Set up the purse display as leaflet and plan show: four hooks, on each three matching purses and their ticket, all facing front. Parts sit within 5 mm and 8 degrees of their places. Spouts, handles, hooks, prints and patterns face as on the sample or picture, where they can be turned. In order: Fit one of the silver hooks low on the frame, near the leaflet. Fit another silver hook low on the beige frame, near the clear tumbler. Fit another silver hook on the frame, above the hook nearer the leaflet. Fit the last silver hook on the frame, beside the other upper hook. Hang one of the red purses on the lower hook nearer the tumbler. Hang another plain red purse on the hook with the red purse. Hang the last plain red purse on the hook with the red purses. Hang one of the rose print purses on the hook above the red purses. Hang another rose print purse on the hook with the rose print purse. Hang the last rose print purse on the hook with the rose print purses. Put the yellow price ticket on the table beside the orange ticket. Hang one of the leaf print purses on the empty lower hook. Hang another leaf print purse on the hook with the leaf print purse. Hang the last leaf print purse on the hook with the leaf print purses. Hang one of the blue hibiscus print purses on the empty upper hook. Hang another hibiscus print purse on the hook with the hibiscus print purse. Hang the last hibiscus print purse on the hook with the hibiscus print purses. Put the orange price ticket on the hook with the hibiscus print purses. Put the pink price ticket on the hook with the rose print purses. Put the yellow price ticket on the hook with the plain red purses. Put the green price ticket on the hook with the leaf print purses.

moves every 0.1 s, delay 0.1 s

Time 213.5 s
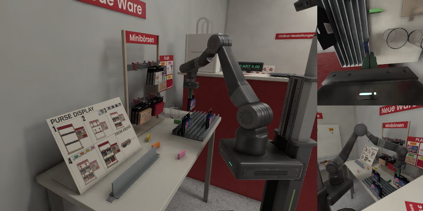C517 R560589597498600501412497548001e585489514

R471473463501500501500
R471473463501500502500
R472473463
R472473463500500502500
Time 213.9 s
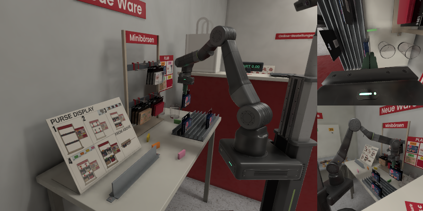C517 R547577581496600503412495548001e585481500

R471473463500500502500
R471472463501500502500
R471473463
R471473463501500502500
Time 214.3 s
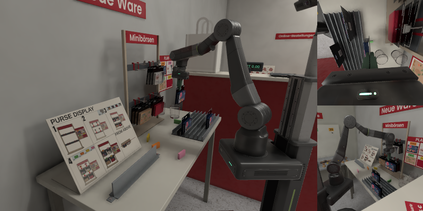C517 R534565565494600504412492548001e586476488

R471473463
R472473462500500502500
R472473463500500502500
R471472463501500502500
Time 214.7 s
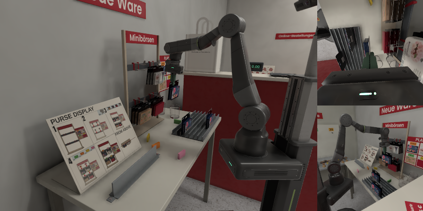C517 R521554549491599505413490548001e587474479

R471473462501500502500
R471473462
R472473463500500502500
R472473464501500502500
